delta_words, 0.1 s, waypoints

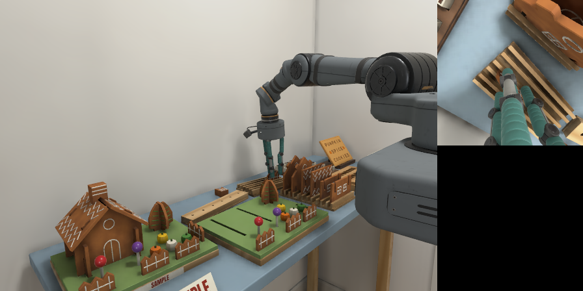R 202 324 1091, 8 99 6, 55 1 -83, 32. Base. Camera 381, -1 19 98, 100 4 0

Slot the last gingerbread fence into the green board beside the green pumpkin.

R down 6 tipaway 0 B500500500
